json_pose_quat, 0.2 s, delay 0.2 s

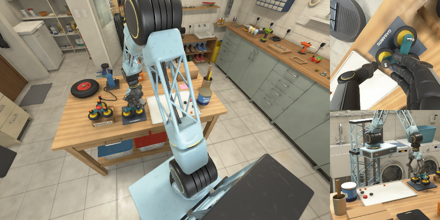R 654 -37 1008, 0 0 -100, 94 33 0, 36, tips 0 -31 176, 30 28 178, 0 29 178, -30 28 178. Camera 4 160 1710, 54 -37 -76, -56 -83 0
{"arm": {"position": [0.654, -0.037, 1.008], "rotation": [0.001, 0.579, 0.816, 0.000], "gripper": 0.036, "thumb": [0.000, -0.031, 0.176], "index": [0.030, 0.028, 0.178], "middle": [0.000, 0.029, 0.178], "ring": [-0.030, 0.028, 0.178]}}

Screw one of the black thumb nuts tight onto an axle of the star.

{"arm": {"position": [0.656, -0.038, 1.008], "rotation": [0.002, 0.220, 0.976, 0.000]}}
